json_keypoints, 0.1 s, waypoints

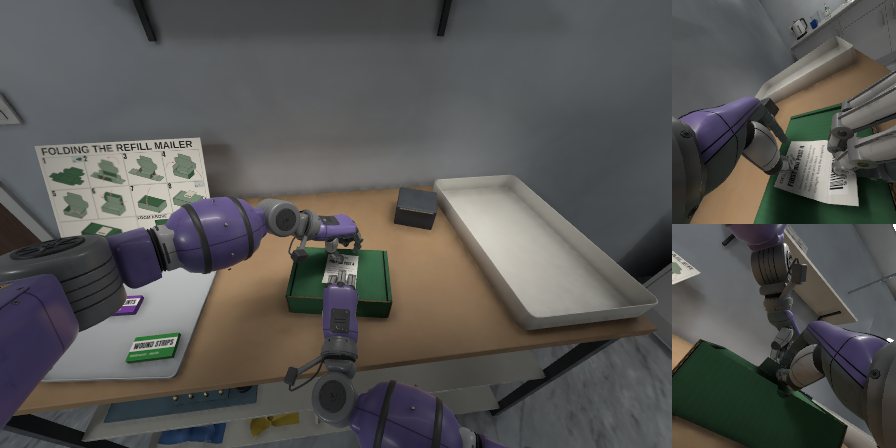R 448 -2 90, 87 -7 -50, 50 -4 87, 0, tips 15 44 122, 21 55 125, 4 54 125, -12 51 121. L 536 -30 94, 11 -23 -97, -43 86 -26, 14, tips 15 -26 124, 15 -66 125, 6 -43 74, -10 -40 66. Base. Head 0 42. Camera 102 0 580, 74 0 -67, 0 -100 0
{"right": {"points": [343.9, 5.5, 149.4, 442.8, -2.1, 81.1, 452.7, -2.8, 98.5], "thumb": [15.5, 44.1, 122.4], "index": [20.6, 55.0, 125.4], "middle": [4.3, 54.2, 125.4], "ring": [-12.5, 51.3, 121.1]}, "left": {"points": [522.5, -1.9, 209.6, 528.7, -15.3, 89.3, 543.3, -44.3, 98.0], "thumb": [14.8, -26.2, 124.2], "index": [15.5, -66.4, 125.0], "middle": [6.2, -43.2, 74.5], "ring": [-9.9, -40.2, 65.9]}, "base": [0.0, 0.0, 0.000], "head": [0.000, 0.734]}

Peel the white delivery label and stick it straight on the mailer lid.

{"right": {"points": [344.0, 4.4, 149.4, 442.7, -2.3, 80.8, 452.8, -2.9, 98.3], "thumb": [14.9, 56.4, 117.2], "index": [20.2, 47.4, 122.2], "middle": [4.6, 50.9, 123.3], "ring": [-11.9, 48.3, 119.7]}, "left": {"points": [499.5, 0.4, 203.7, 505.7, -13.3, 83.4, 520.5, -42.8, 92.4], "thumb": [14.8, -25.0, 124.1], "index": [14.6, -66.7, 124.8], "middle": [6.1, -43.1, 74.5], "ring": [-9.8, -40.1, 66.1]}, "base": [-0.1, 0.4, 0.000], "head": [0.006, 0.733]}
